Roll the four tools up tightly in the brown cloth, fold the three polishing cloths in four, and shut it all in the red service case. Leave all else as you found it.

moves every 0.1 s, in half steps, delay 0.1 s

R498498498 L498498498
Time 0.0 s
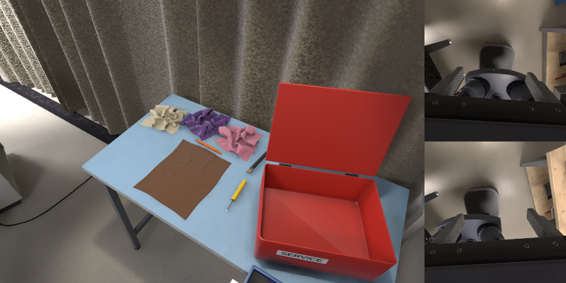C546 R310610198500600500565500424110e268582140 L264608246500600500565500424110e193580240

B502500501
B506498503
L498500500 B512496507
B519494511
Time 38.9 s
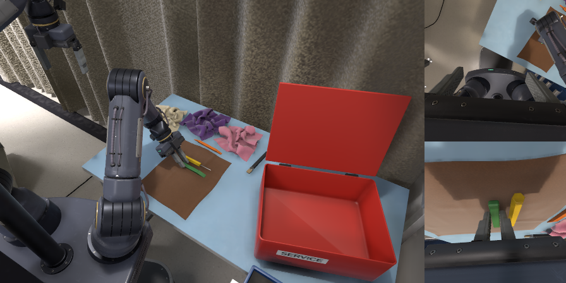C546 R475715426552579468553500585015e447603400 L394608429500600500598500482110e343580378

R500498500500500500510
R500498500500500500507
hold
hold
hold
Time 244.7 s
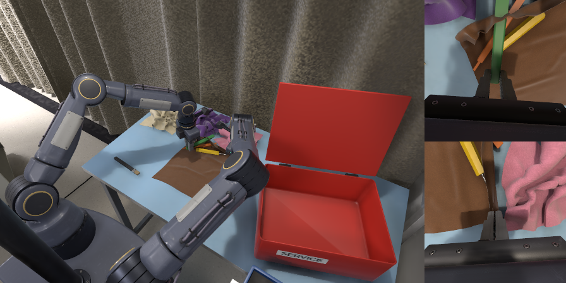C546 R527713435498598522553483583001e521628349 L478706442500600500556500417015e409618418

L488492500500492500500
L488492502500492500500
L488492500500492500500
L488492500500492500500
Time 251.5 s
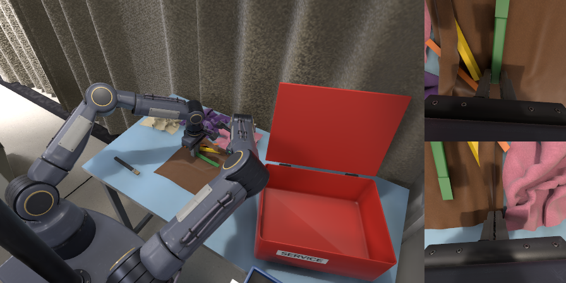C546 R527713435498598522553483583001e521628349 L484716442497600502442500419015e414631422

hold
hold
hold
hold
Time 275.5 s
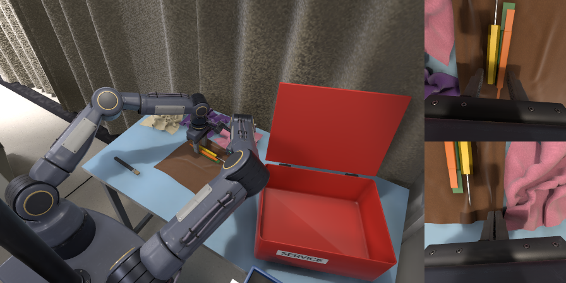C546 R527713435498598522553483583001e521628349 L489711447500600500440500420041e416633422

L466464492
L452466490
L434472485e435464511
L418480482498498500497
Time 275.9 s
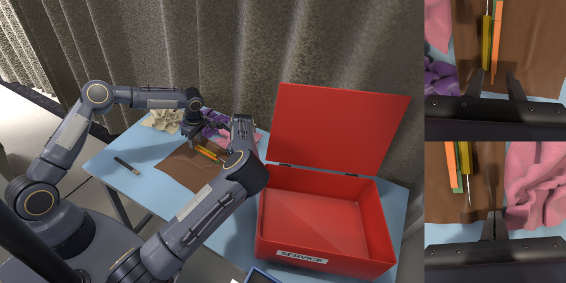C546 R527713435498598522553483583001e521628349 L482705446500600500439501421038e406625423

L409490479
L403494478
L401500477500500500500
L399502477
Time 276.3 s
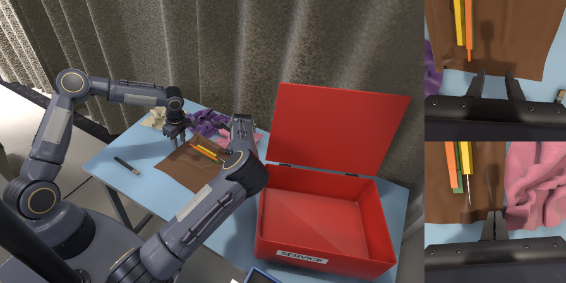C546 R527713435498598522553483583001e521628349 L463703442500600500440500420035e389616423

L401502477
L396502475498498500496
L398502475
L396504475500498500495
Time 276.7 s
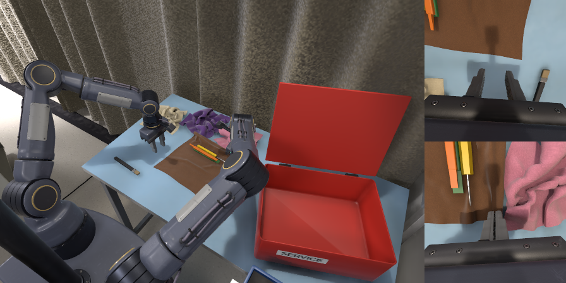C546 R527713435498598522553483583001e521628349 L445704438501600500440500420035e377610420

L396504475
L399504477
L407508480e443480465
L420514482
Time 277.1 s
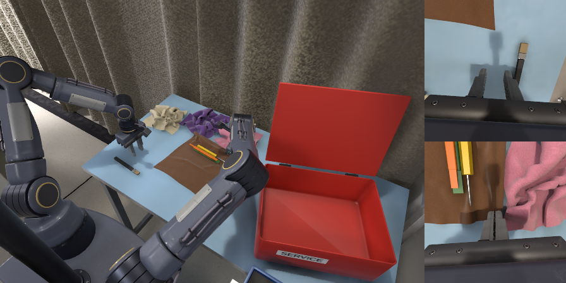C546 R526713435498598522553483583001e521628349 L422705432501600500441501419030e359601409

L434522483
L455528488
L474532492
L487534496
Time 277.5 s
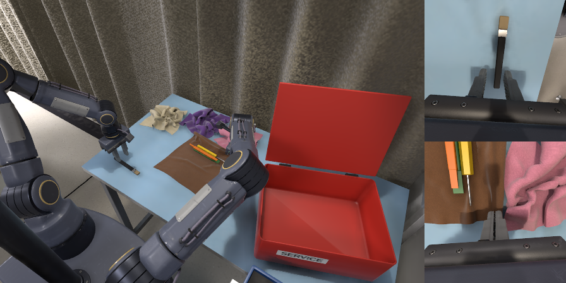C546 R527713435498598522553483583001e521628349 L410710430501600500441501419030e354600407

L495530497
L500524498
L500514498
L500508498
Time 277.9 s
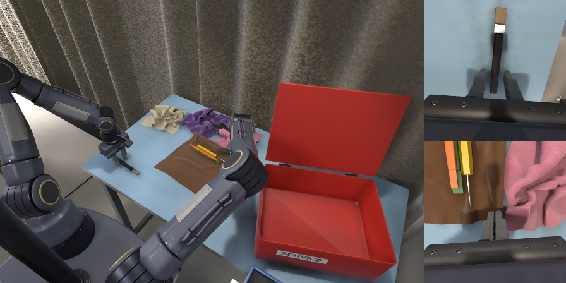C546 R527713435498598522553483583001e521628349 L409716430501600500441500419030e355603410

hold
L500500498
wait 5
L500500498
hold
hold
hold
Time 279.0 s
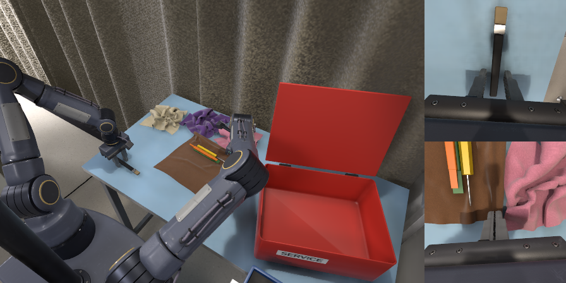C546 R527713435498598522553483583001e521628349 L409717429501600500441500419030e356603411

hold
L500498498500498500495
hold
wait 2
L500498498500500500495
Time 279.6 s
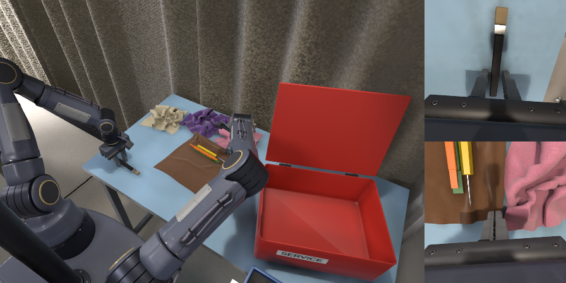C546 R527713435498598522553483583001e521628349 L409717429501600500442500419025e356603411

hold
L500498498500500500495
hold
L500500498500502500495
